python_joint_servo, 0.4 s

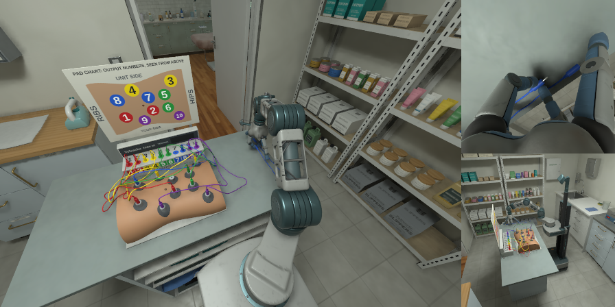R joints 52 -35 44 73 1 63 70, 620 -275 911, 0 -1 -100, 3 -100 1, 6, tips 0 -13 157, 115 0 146, 0 13 158, -114 0 146. Torso joints 592. Base. Camera 16 132 1566, 65 -27 -71, -38 -93 0
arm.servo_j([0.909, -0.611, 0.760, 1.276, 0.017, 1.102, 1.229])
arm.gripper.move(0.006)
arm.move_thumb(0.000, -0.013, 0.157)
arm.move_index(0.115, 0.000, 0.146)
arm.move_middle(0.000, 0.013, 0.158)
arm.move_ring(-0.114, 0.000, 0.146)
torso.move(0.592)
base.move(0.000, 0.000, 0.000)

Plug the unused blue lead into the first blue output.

arm.servo_j([0.945, -0.595, 0.625, 1.455, 0.006, 1.090, 1.591])
arm.gripper.move(0.000)
arm.move_thumb(0.000, -0.010, 0.156)
arm.move_index(0.116, 0.000, 0.145)
arm.move_middle(0.000, 0.008, 0.155)
arm.move_ring(-0.112, 0.000, 0.148)
